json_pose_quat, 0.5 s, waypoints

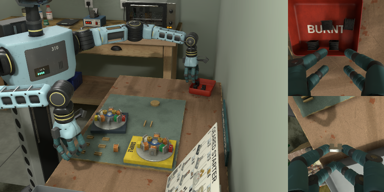R 552 -213 121, 0 0 -100, 98 20 0, 18, tips 19 -17 130, 19 17 130, -19 5 130, -19 -4 131. L 453 651 68, 7 3 -100, 32 -95 0, 30, tips 18 23 131, 19 -23 131, -19 -22 131, -19 23 131. Base. Camera 1252 -618 733, -60 66 -46, 74 67 -1
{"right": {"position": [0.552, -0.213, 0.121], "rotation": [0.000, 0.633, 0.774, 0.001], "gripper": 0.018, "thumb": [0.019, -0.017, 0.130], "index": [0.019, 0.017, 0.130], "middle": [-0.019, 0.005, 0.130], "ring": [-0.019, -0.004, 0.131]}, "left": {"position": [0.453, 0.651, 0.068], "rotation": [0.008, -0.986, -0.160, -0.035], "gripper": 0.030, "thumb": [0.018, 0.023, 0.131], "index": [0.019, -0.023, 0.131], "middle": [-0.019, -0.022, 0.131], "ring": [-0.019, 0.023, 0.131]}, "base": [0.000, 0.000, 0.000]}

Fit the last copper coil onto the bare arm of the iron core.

{"right": {"gripper": 0.003, "thumb": [0.019, 0.012, 0.115], "index": [0.018, -0.027, 0.096], "middle": [-0.019, -0.033, 0.095], "ring": [-0.019, 0.036, 0.093]}, "left": {"position": [0.476, 0.453, 0.088], "rotation": [0.006, -0.977, -0.212, -0.024], "gripper": 0.033, "thumb": [0.018, 0.024, 0.131], "index": [0.019, -0.025, 0.131], "middle": [-0.019, -0.023, 0.131], "ring": [-0.019, 0.024, 0.131]}}
